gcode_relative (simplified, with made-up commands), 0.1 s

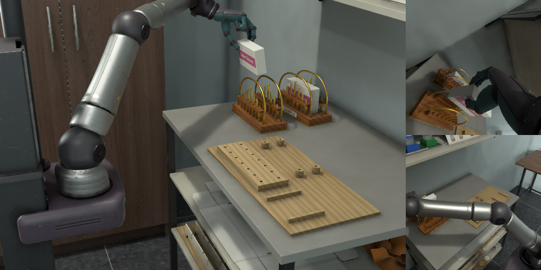R 645 348 237, 27 -43 -86, 96 2 29, 32, tips 15 23 124, 24 69 125, 7 69 125, -10 43 56, -22 41 51. Base. Camera -50 -1226 668, 30 86 -41, 94 -33 0

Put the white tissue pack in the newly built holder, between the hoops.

G91 G1 X2.2 Y1.0 Z-14.1 A0.1 B1.4 C0.1 S16.7
